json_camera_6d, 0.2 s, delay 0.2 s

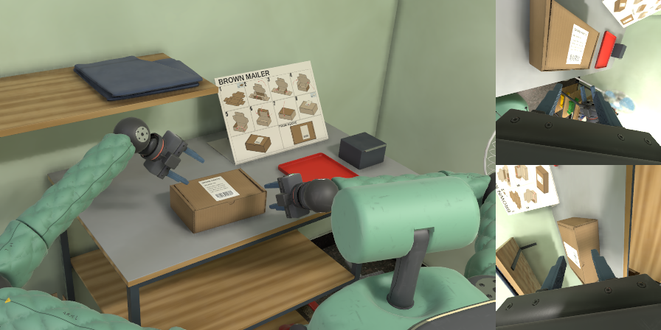R 67 86 1630, -56 5 83, 24 96 11, 48. L -148 12 1550, 62 40 67, 59 -81 -6, 60. Base. Camera 972, 5 -88 -48
{"right": {"position": [0.067, 0.086, 1.630], "rotation": [0.794, -0.259, 0.551, 0.241, 0.965, 0.107], "gripper": 0.048}, "left": {"position": [-0.148, 0.012, 1.550], "rotation": [-0.515, -0.435, 0.739, 0.588, -0.806, -0.064], "gripper": 0.060}, "base": [0.000, 0.000, 0.000]}

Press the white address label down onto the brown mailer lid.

{"right": {"position": [0.140, 0.049, 1.625], "rotation": [0.733, -0.297, 0.612, 0.275, 0.952, 0.133], "gripper": 0.060}, "left": {"position": [-0.149, 0.012, 1.548], "rotation": [-0.515, -0.434, 0.739, 0.588, -0.807, -0.064], "gripper": 0.060}, "base": [0.000, 0.000, 0.000]}
